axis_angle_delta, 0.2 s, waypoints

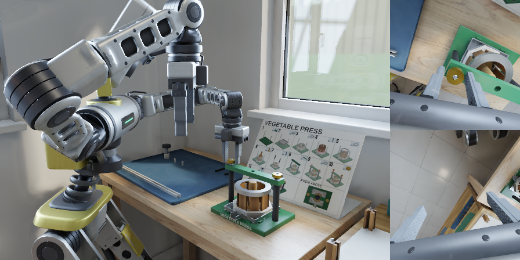R 330 -301 404, 0 0 -100, 0 100 0, 110. L 424 156 181, 0 1 -100, 86 -51 0, 38. Base. Camera 421 -934 535, -11 97 -22, 99 11 -2

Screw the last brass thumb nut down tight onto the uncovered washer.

left position: 0.0 0.0 0.0; rotation: 0.00 0.00 1.00 27.0
base: 0.0 0.0 0.0
